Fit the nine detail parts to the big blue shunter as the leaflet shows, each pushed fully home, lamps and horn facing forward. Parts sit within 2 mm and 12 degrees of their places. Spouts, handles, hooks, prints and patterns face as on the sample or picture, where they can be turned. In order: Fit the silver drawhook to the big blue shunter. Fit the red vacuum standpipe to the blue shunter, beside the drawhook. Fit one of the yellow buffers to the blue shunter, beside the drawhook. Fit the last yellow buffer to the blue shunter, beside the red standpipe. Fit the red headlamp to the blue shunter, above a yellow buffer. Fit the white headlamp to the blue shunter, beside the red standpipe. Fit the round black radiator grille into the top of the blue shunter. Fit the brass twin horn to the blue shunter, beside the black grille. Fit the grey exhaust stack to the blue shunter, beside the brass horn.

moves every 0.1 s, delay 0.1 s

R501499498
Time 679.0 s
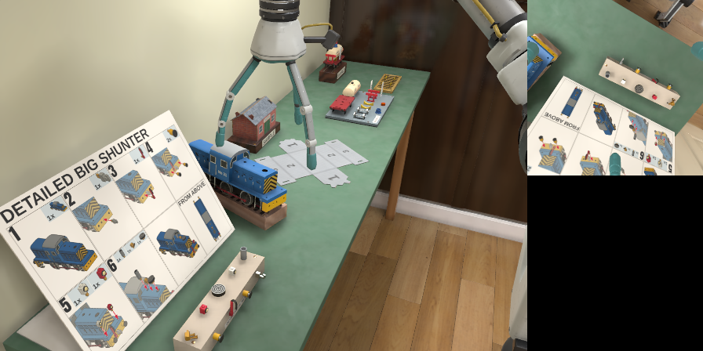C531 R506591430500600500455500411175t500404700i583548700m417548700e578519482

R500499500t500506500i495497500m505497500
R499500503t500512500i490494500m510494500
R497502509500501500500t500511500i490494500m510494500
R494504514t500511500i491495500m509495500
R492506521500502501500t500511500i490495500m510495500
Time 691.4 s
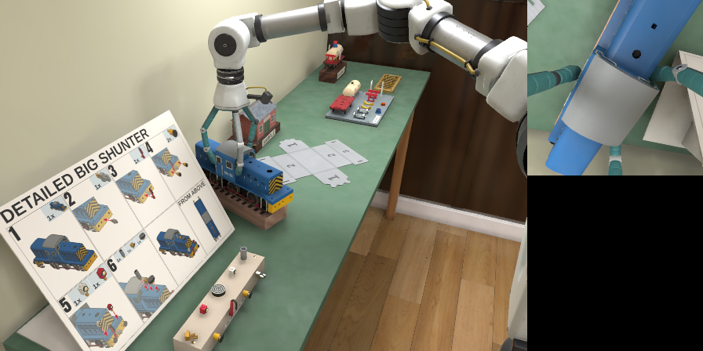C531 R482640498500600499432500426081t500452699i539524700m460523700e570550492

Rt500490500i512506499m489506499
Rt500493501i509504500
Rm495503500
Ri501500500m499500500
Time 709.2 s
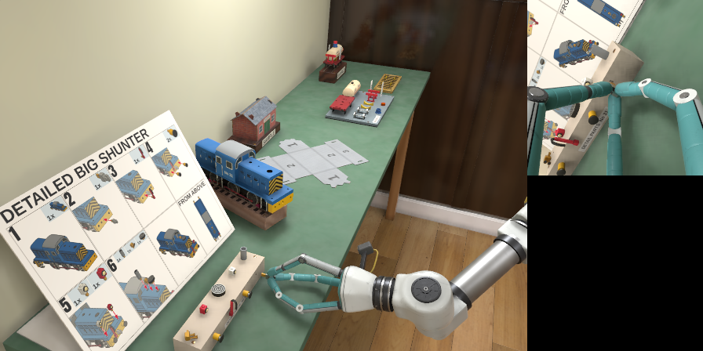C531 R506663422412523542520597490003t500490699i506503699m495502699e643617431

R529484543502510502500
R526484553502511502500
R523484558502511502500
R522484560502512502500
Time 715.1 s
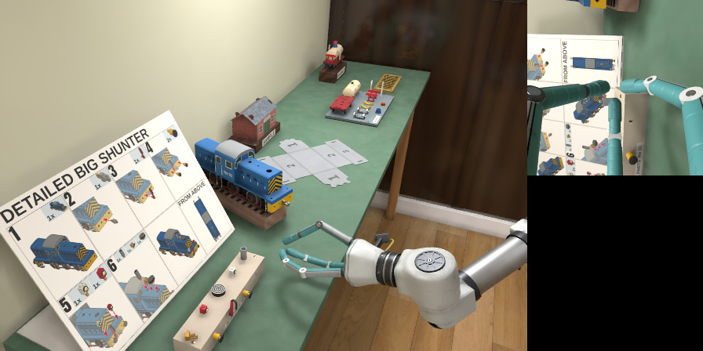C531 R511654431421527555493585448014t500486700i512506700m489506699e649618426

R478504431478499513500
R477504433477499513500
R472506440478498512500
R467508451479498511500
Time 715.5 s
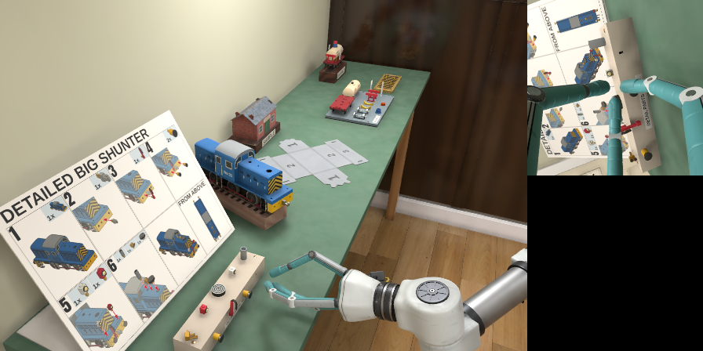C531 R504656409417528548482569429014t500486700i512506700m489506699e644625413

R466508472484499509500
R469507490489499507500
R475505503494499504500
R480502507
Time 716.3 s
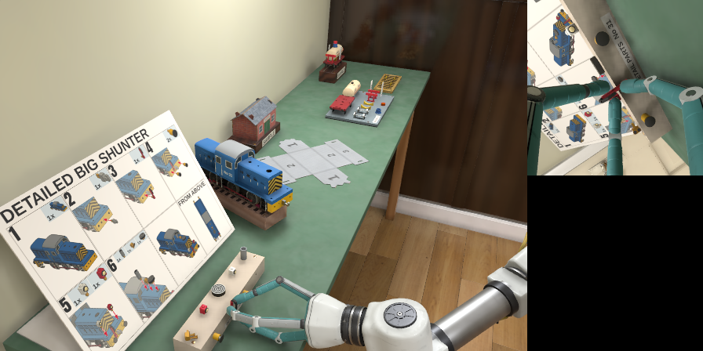C531 R488659399412527540476549416014t500486700i512506700m489506699e632628406

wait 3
R501499499
hold
hold
R501499499t500505500m505497500
hold
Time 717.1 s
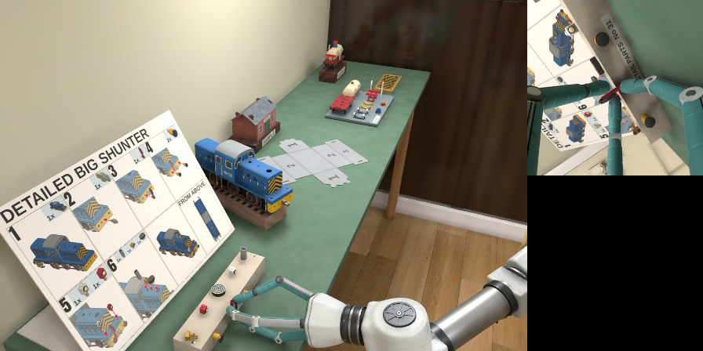C531 R488659399412527540477549416013t500487700i512506700m489506699e632628406

Rt500506500
Rt500503500m502499500
Rt500505500m503498500
Rt500505499m505497499
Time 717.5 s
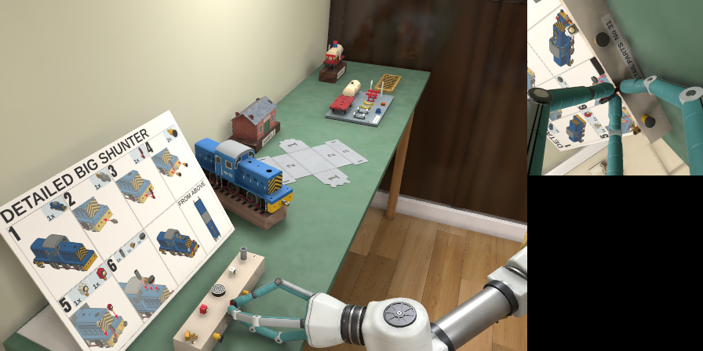C531 R488659399412527540476549416007t500492700i512506700m493504700e632628406

Rt500506498m506496498
Rm506495497
Rm506494497
Rt500504498
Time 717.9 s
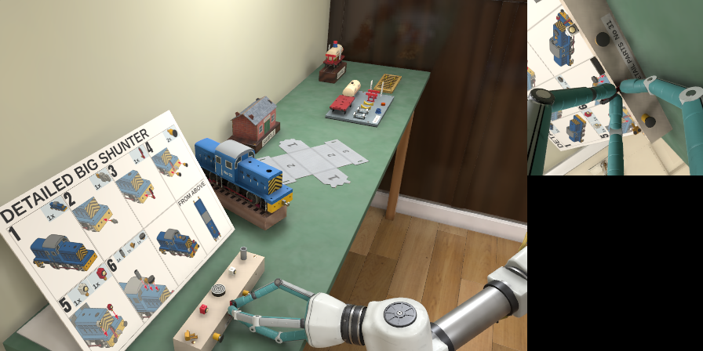C531 R488659399412527540476549416005t500494700i512506700m494504700e632628406

hold
hold
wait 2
R501498499
R503498498e501499504
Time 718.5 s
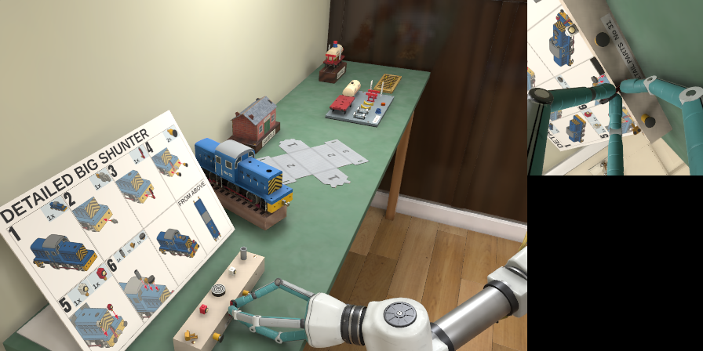C531 R488659399412527540476549416005t500494699i512506700m494504700e632628406

R505497497
R508497495
R510497494
R516496492500501500500
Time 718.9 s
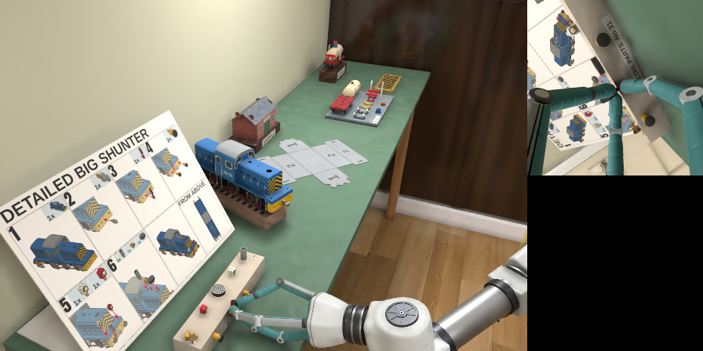C531 R489659399412527540477549416006t500494699i512506700m494505700e633627407

R522495493500502501500
R528492506500504501500t500498501m498501500
R531491523501505501500
R532489542501507502500m499500500
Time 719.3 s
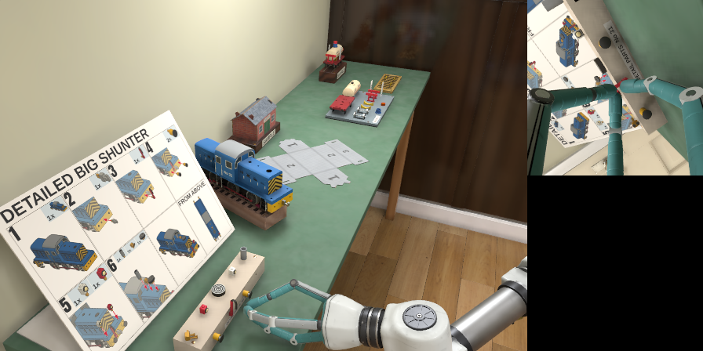C531 R496658398413527542474548416004t500494699i512506700m495504699e637627407

R530489554501507502500
R527489561501508502500
R526489564501508502500e524483533
R525489565502508502500e522481533
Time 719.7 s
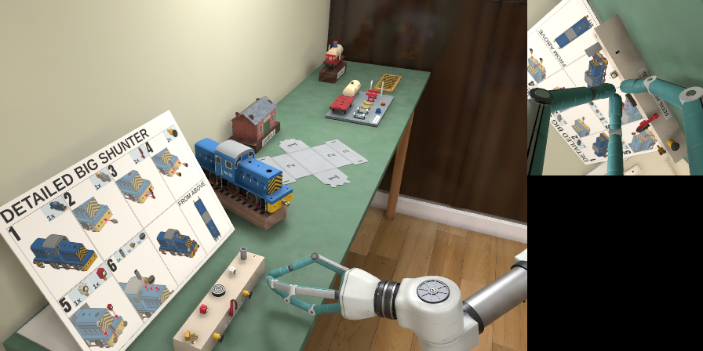C531 R506655416416525549467548419005t500494700i512506700m494504700e647624414

R525490565502508502500e521480533
R525490565502508502500e521479530
R525490565501508502500e520479529
R523489565501508502500e518479528
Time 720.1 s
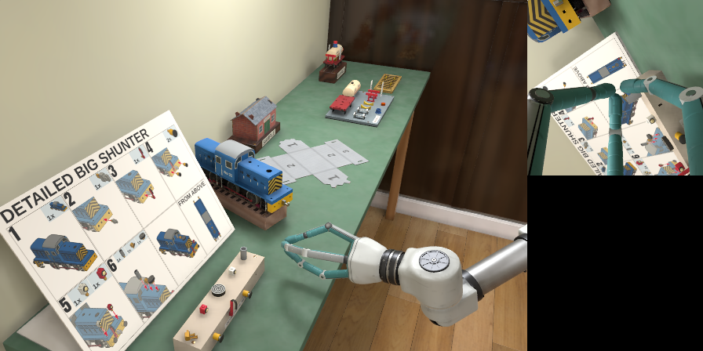C531 R514652437420522556460549423005t500494700i512506700m494504700e653618424

R519489564501508502500e514480526
R507491558501508502500
R495494549501507502500
R487496535
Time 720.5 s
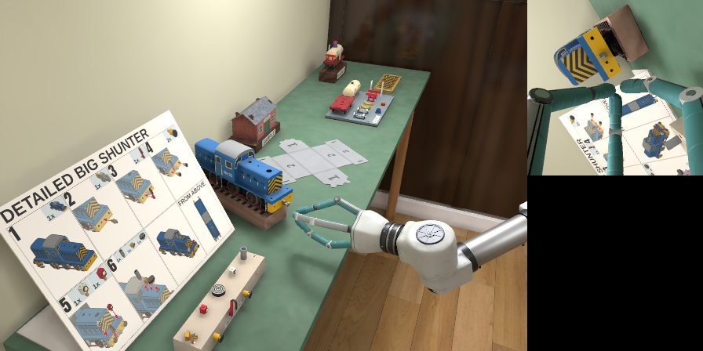C531 R519649458424520562452549427005t500494700i512506700m494504700e658612432

R485497523501503501500
R490498512
hold
R498499501
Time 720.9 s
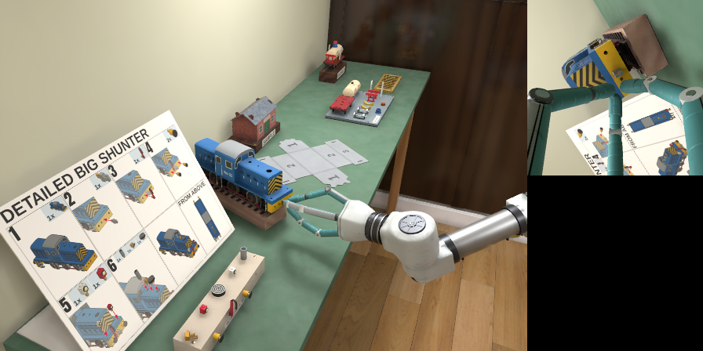C531 R515648466426519565449548429005t500494700i512506700m494504700e654612434

hold
hold
hold
R506497494t500493500m494503500
R510496487
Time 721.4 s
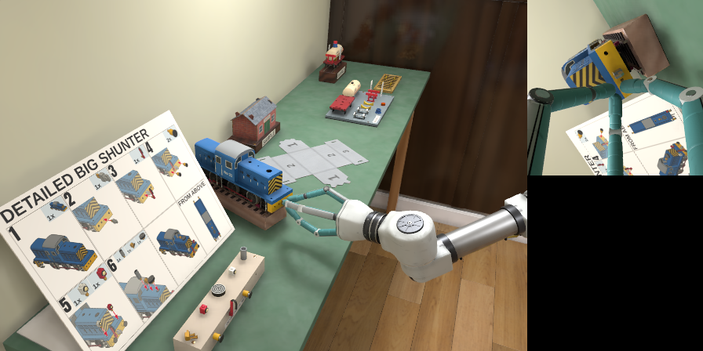C531 R515648466426519565449549429005t500494700i512506700m494504700e653612434

R510497473500498500500
R505499458500497499500
R496503445499495499500
R489506437499493498500e493513481
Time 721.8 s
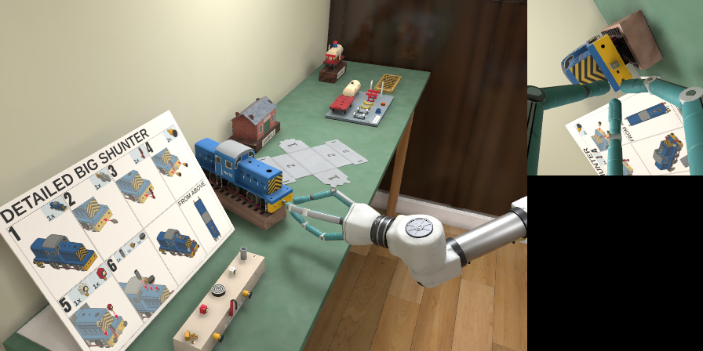C531 R517648460426519564450549428014t500487700i512506700m488507700e656613432

R483507434499492498500e489515480
R481508433499492498500e486515479
R481508432499492498500
R481508431499492498500
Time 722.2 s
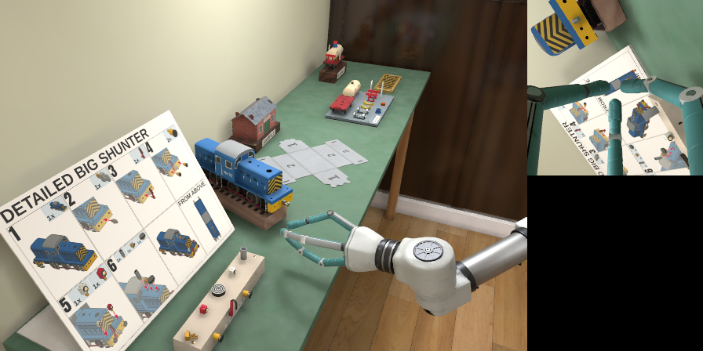C531 R513650440421522558457549424014t500487700i512506700m488507700e653618425

R481508432499491498500
R480508432499491498500
R480508432499491498500
R479508434499492498500
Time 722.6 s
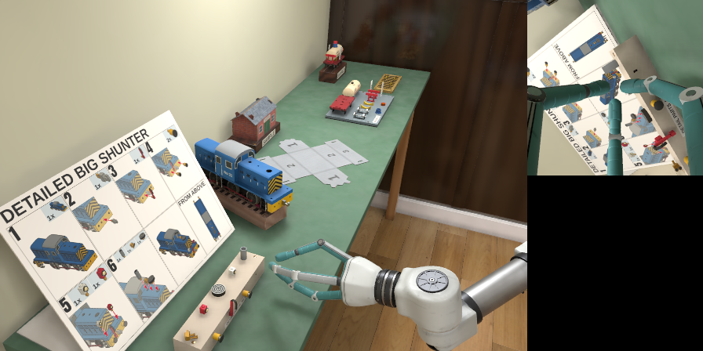C531 R506653418417524551465549420014t500487700i512506700m488507700e647623416

R474509445499492498500
R469511459499493499500
R468510479499494499500e473504496
R471508494
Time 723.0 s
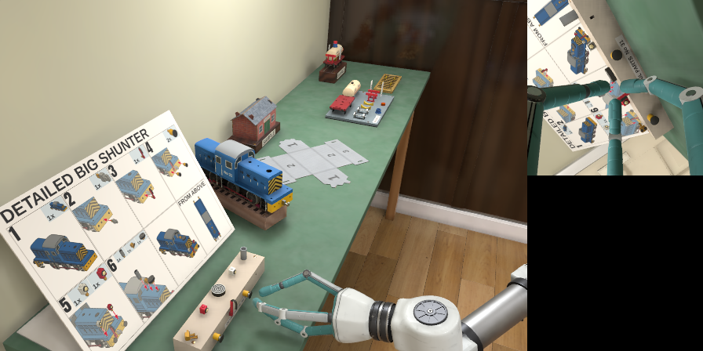C531 R499657399414526544473549417014t500487700i512506700m488507700e640627407

R477505504
R482502506
R489500504
R494499502
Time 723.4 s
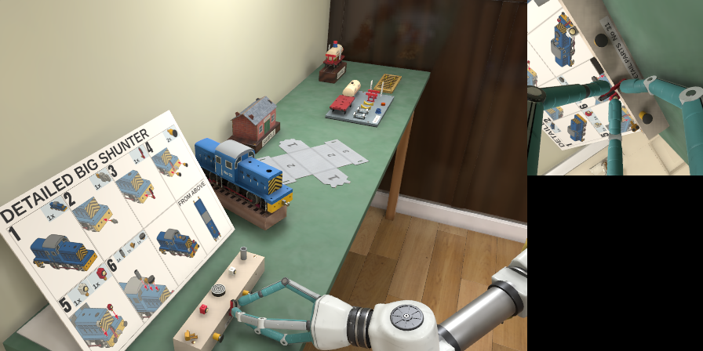C531 R490659398413527540476548416014t500487700i512506700m488507700e633627407

hold
hold
hold
Rt500505500m505497500
hold
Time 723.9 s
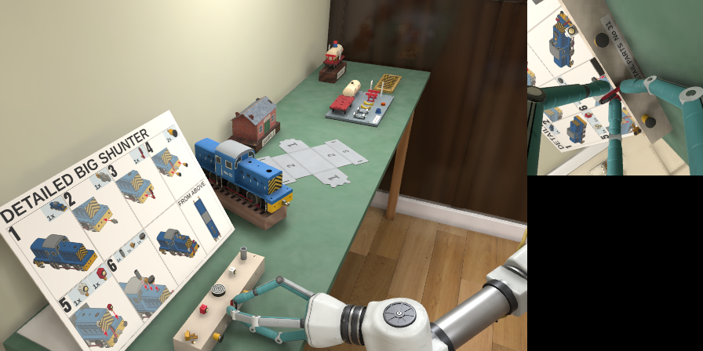C531 R488659399413527540476548416014t500487700i512506700m488507700e632627407

Rt500505500m505497500
hold
Rt500503500m503498500
Rt500504499m504497499
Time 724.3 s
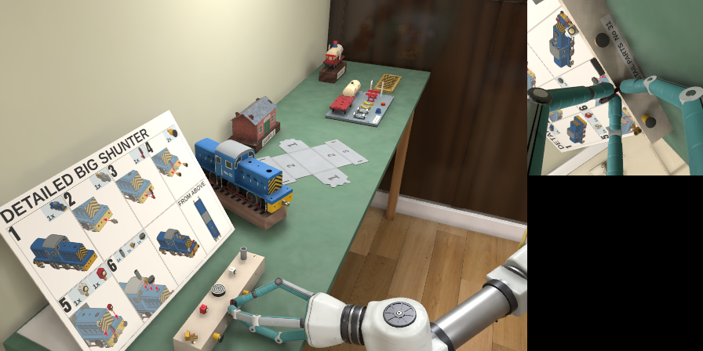C531 R488659399412527540476548416007t500492700i512506700m493504700e632627407

Rt500505499m505496498
Rt500505498m506496497
Rt500505498m507495497
Rm506494497
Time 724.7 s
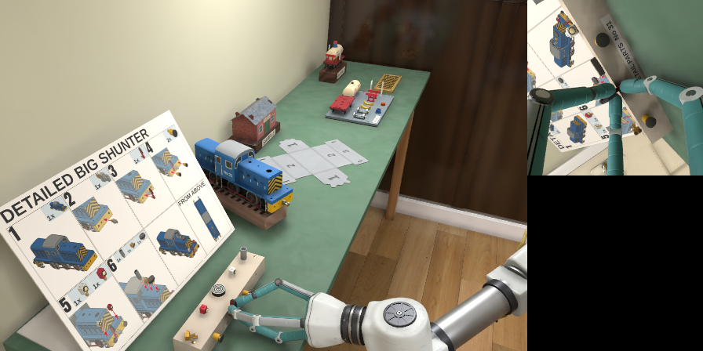C531 R488659399412527540476548416005t500494700i512506700m494504700e632627407

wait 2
Rt500504498m504496497
Rt500506497m505495497
Rt500508497m506494497
Rt500509497m508491496
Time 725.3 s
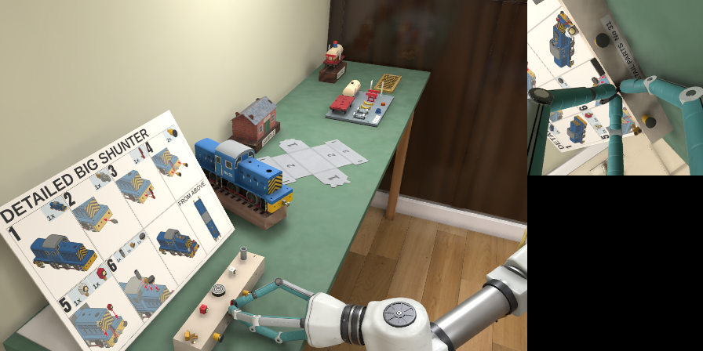C531 R488659399413527540476548416005t500494699i512506700m494504699e632627407

Rt500510497
Rm507490496
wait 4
R501498498
hold
R501498499
R502498498
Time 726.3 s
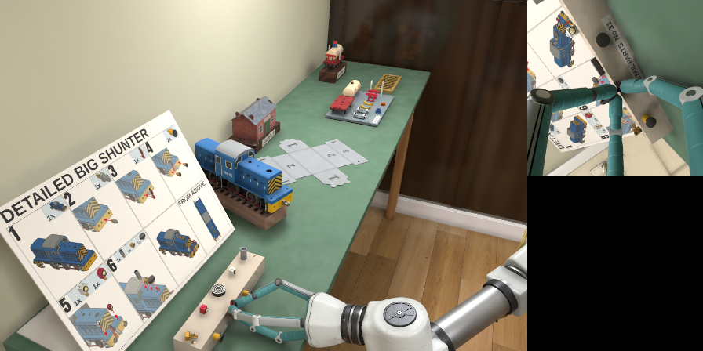C531 R488659399413527540476548416004t500495699i512506700m494504699e632627407

R503498498
R503498498
R504498497
hold
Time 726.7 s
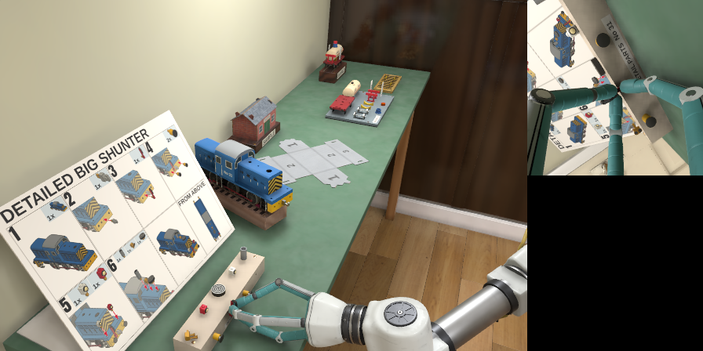C531 R489659399413527540476548416004t500496699i512506700m494505699e632627407

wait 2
R502498498500499499500
R501498498499499497500
R501498499498500496500
R501497498498500495500
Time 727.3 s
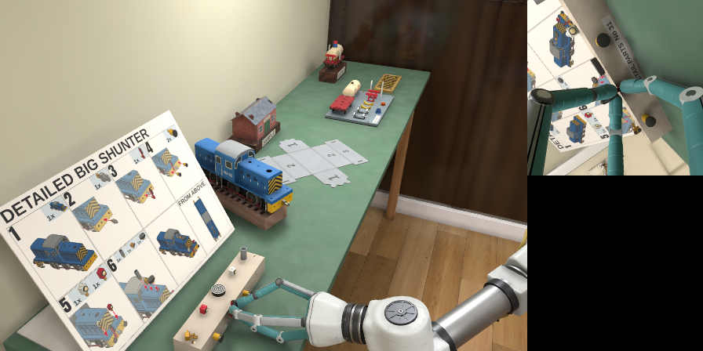C531 R489659399413528540477548415004t500496699i512506700m494505700e632627407

R501497498498500495500
R502498498498500496500
R503498498499500497500
R503498497499500498500
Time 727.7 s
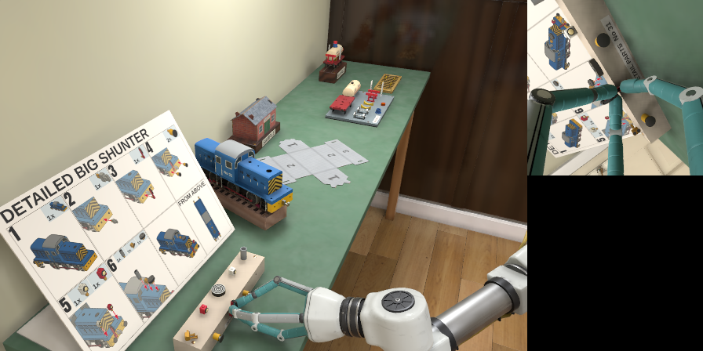C531 R489659399414533539479547414004t500496699i512506700m494505700e632627407

R504498497
R504498496
R505498496500500499500
hold
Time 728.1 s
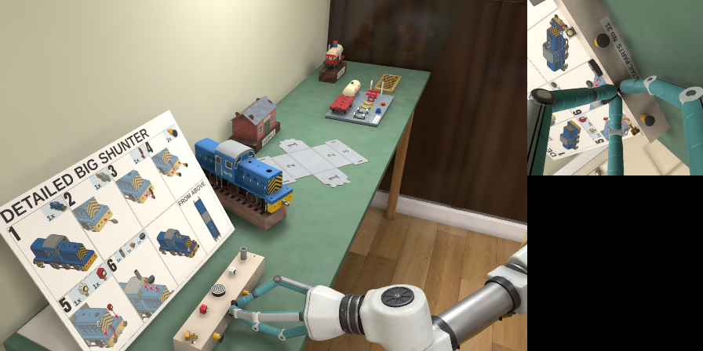C531 R489659399415535539480547414005t500496699i512506700m493505700e633628406

hold
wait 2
R502498497
R501498498
R500497498
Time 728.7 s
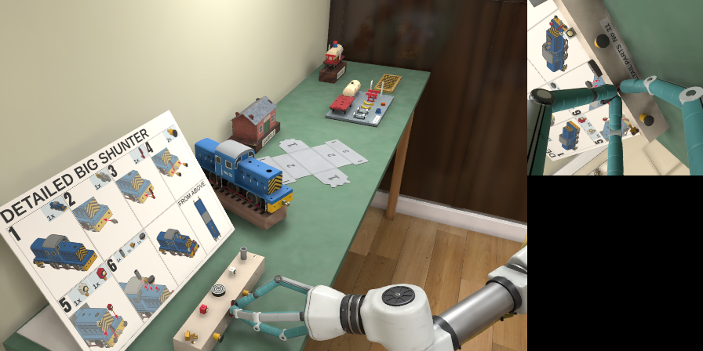C531 R490659399415536539480547414005t500496699i512506700m493505700e633628406

hold
R501497498
hold
hold
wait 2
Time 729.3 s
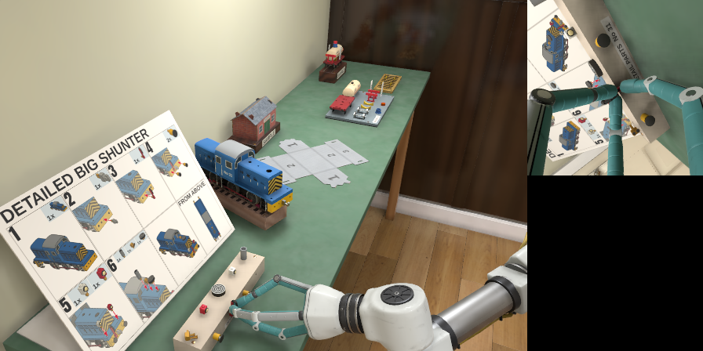C531 R489659399415536539481547414004t500496699i512506700m493505700e632628406

R502496498
hold
hold
hold
R501498498
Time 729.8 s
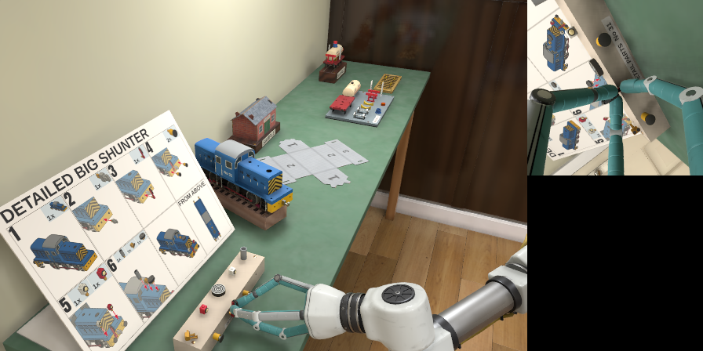C531 R489658399415536539481547414004t500497699i512506700m494505700e633628406

R502498497
R503498497
R504498497
R505498497
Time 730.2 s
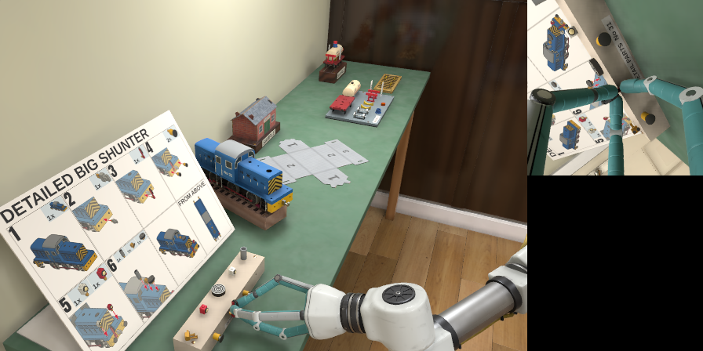C531 R490658399415536539481547414004t500497699i512506700m494505700e633628406

R505499497
R506499496
R506499496t500498500m506495497
Rm508493496
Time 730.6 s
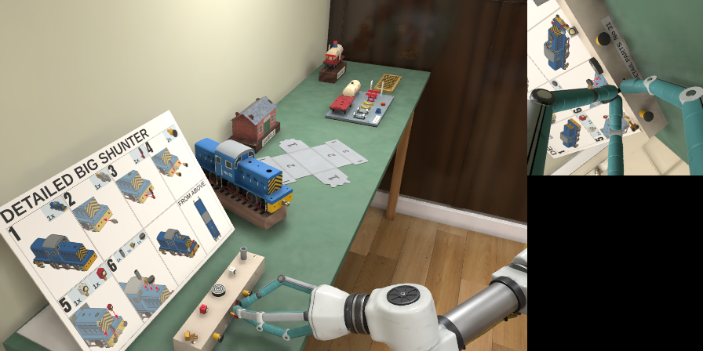C531 R491658398415536539481547414004t500497699i512506700m493505700e634628406

Rt500498500m508492496
Rt500502499m508491496
Rt500506498
Rt500509497
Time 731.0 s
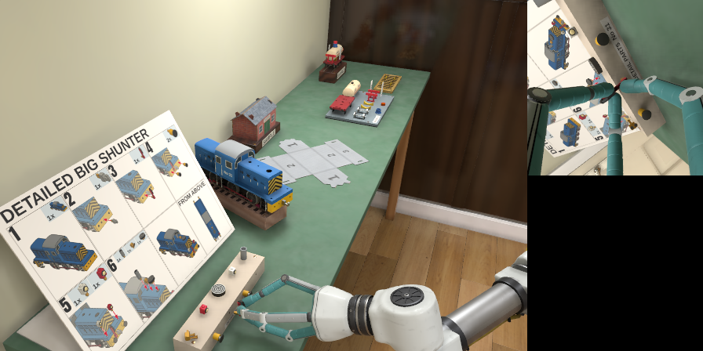C531 R492658397415536539481547414005t500492699i512506700m495502699e635628406

hold
R504498498
R510497495500502501500
R519495501500503502500
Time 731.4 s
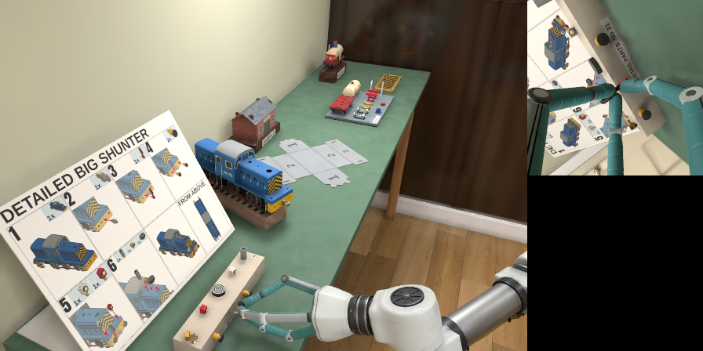C531 R492658397415536539481547414004t500494699i512506700m496503699e635628406

R527493513500505503500
R530491532500507504500t500503500m502498499
R530491548500508504500t500506499m503496497
R527490559501509505500t500507499m504495497e526487529
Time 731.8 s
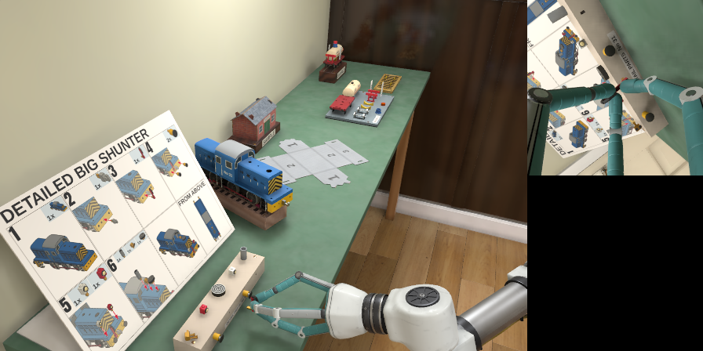C531 R499656401416534542476546415005t500494699i512506700m495504699e641627407

R525490563501510505500t500508497m506492496e524486531
R524490565501510506500t500508497m507490496
R524490565501510506500m506489496
R525490564501510505500
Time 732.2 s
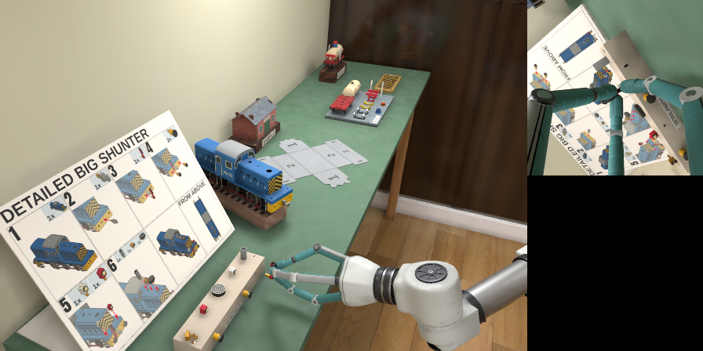C531 R508653421419529551465545418004t500496699i512506700m494505699e649623416

R525490565501510505500
R524490565501510505500
R522491565501510505500
R514492561500509505500e507486522
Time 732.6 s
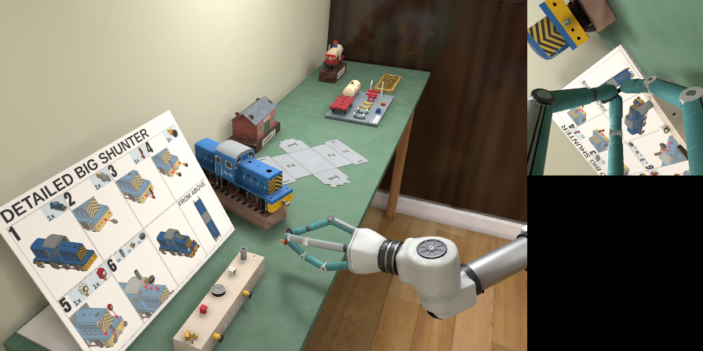C531 R515650442423525559454543422004t500496699i512506700m494505699e656617424

R500493554500508505500e495492517
R489495542500507504500
R484497529
R487499516
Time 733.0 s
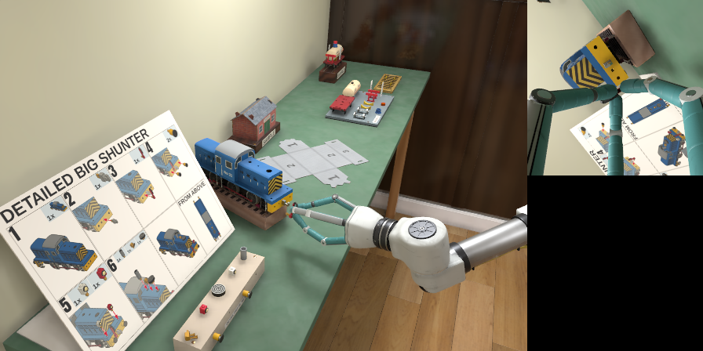C531 R518648461428521566445540427004t500496699i512506700m494505699e656614429

hold
R497498502
hold
hold
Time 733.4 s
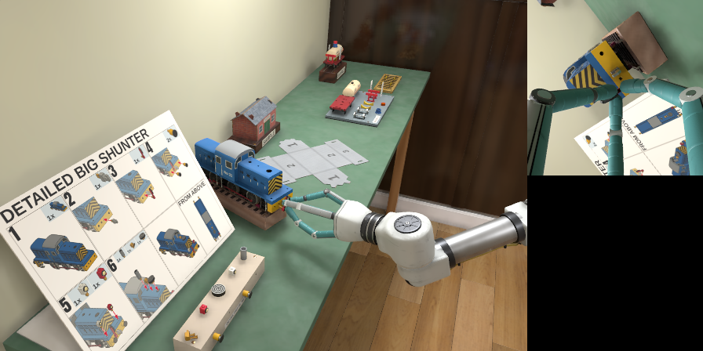C531 R514648466429520567443540428004t500496699i512506700m494505699e652615429

hold
R500498500503499496500
R501498500505498493500
R501497501507498490500
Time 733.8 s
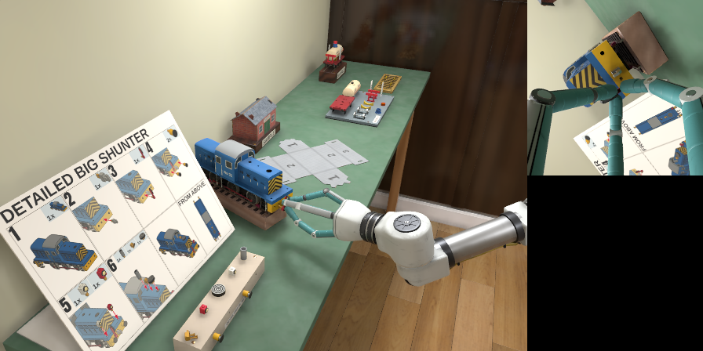C531 R514648466429520567444542428004t500496699i512506700m494505699e652615430

R501497501507497490500
R500497501505498492500
hold
R501499499
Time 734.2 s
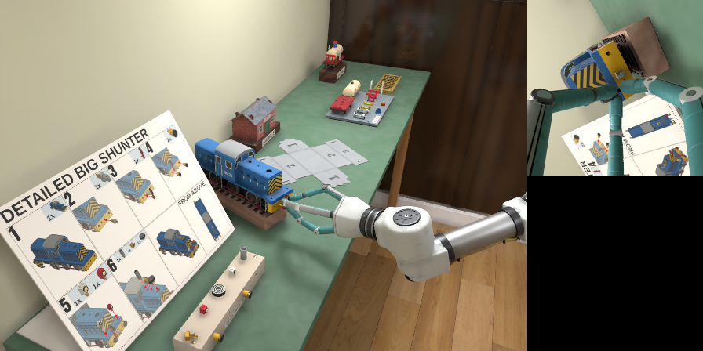C531 R514648467429523567451552430004t500496699i512506700m494505699e652614432

hold
R501499498501500500500
hold
hold
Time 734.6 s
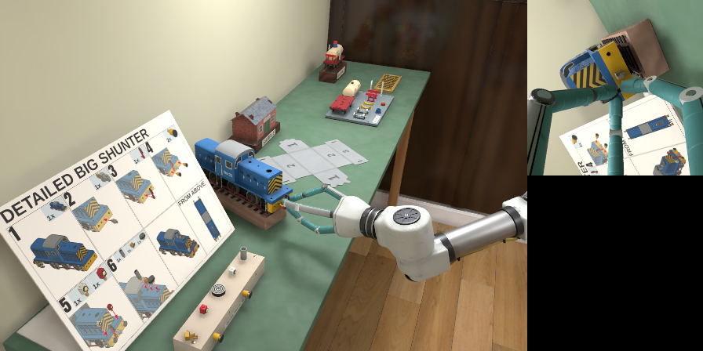C531 R515648467430523567451553430004t500496699i512506700m494505699e652614432

hold
R500498499
hold
R499498500
hold
R499499501
R499499500
